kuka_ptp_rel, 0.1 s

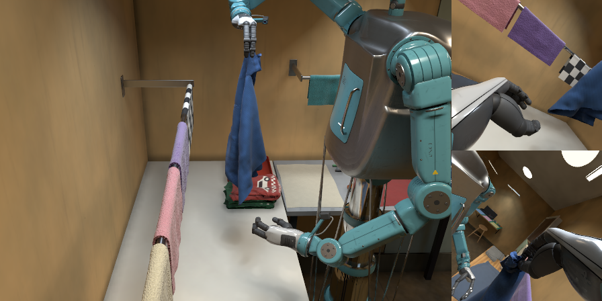R joints 136 36 -140 102 23 47 80, 396 -53 706, -4 51 -86, -6 86 52, 0, tips 16 42 123, 21 56 125, 4 53 123. L joints -16 15 -7 73 139 -41 -58, 339 154 260, 29 -93 -21, -96 -28 -9, 37, tips 15 -21 124, 21 -73 126, 4 -73 125. Torso joints 623. Base. Camera 453 1142 986, 1 -89 -45, -100 -1 0

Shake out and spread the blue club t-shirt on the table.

R: PTP_REL {A1 -1.32, A2 -0.05, A3 1.40, A4 -1.63, A5 -1.29, A6 2.38, A7 -0.10}
L: PTP_REL {A1 0.37, A2 -0.07, A3 -0.28, A4 -0.67, A5 0.30, A6 -0.41, A7 0.69}
